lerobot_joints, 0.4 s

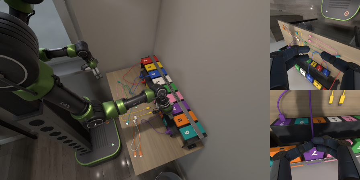R joints -5 7 85 -35 -76 -79, 587 -219 135, 34 14 -93, -10 99 11, 0, tips 0 -12 128, 12 3 128, -12 9 130. L joints -3 -46 135 -9 -78 -78, 227 158 187, 24 -53 -82, 0 84 -54, 25, tips 0 22 130, 12 -20 130, -12 -21 131. Torso joints 797. Base. Camera 256 -504 910, 20 54 -82, 94 -33 1
{"right_j1.pos": -5.3, "right_j2.pos": 7.3, "right_j3.pos": 85.3, "right_j4.pos": -34.7, "right_j5.pos": -76.2, "right_j6.pos": -78.7, "right_grip.pos": 0, "right_thumb_x.pos": 0.0, "right_thumb_y.pos": -11.6, "right_thumb_z.pos": 127.6, "right_index_x.pos": 11.5, "right_index_y.pos": 2.9, "right_index_z.pos": 128.2, "right_middle_x.pos": -11.5, "right_middle_y.pos": 9.1, "right_middle_z.pos": 129.5, "left_j1.pos": -3.1, "left_j2.pos": -46.4, "left_j3.pos": 135.0, "left_j4.pos": -8.7, "left_j5.pos": -78.3, "left_j6.pos": -77.7, "left_grip.pos": 20, "left_thumb_x.pos": 0.0, "left_thumb_y.pos": 21.6, "left_thumb_z.pos": 129.7, "left_index_x.pos": 11.5, "left_index_y.pos": -20.5, "left_index_z.pos": 130.4, "left_middle_x.pos": -11.5, "left_middle_y.pos": -20.7, "left_middle_z.pos": 130.6, "t1.pos": 797.1, "forward.pos": 0.0, "left.pos": 0.0, "turn_left.pos": 0.0}

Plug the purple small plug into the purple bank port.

{"right_j1.pos": -5.4, "right_j2.pos": 6.8, "right_j3.pos": 86.0, "right_j4.pos": -34.7, "right_j5.pos": -75.7, "right_j6.pos": -78.6, "right_grip.pos": 0, "right_thumb_x.pos": 0.0, "right_thumb_y.pos": -11.1, "right_thumb_z.pos": 127.5, "right_index_x.pos": 11.5, "right_index_y.pos": 3.0, "right_index_z.pos": 129.0, "right_middle_x.pos": -11.5, "right_middle_y.pos": 9.5, "right_middle_z.pos": 129.5, "left_j1.pos": -3.0, "left_j2.pos": -46.3, "left_j3.pos": 135.0, "left_j4.pos": -8.7, "left_j5.pos": -78.4, "left_j6.pos": -77.8, "left_grip.pos": 20, "left_thumb_x.pos": 0.0, "left_thumb_y.pos": 21.7, "left_thumb_z.pos": 129.7, "left_index_x.pos": 11.5, "left_index_y.pos": -20.6, "left_index_z.pos": 130.3, "left_middle_x.pos": -11.5, "left_middle_y.pos": -20.8, "left_middle_z.pos": 130.5, "t1.pos": 797.0, "forward.pos": 0.1, "left.pos": 0.1, "turn_left.pos": 0.0}
